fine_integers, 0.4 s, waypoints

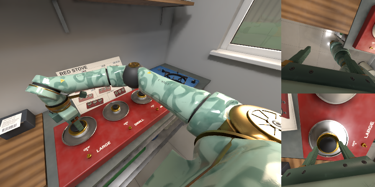R 516 17 127, 0 0 -100, -95 -31 0, 66. L 357 354 283, 0 0 -100, 0 -100 0, 110. Base. Head -41 40. Camera 133 -55 519, 58 -50 -64, -65 -76 0
51588,1674,12730,-25394,18459,30,6629,35732,35417,28317,31411,13,-10,11000,0,0,0,-7085,6970

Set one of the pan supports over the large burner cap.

50850,-3783,15842,-25402,18458,22,6629,35725,35433,28318,31412,14,2,11000,0,-1,-1,-7082,6970
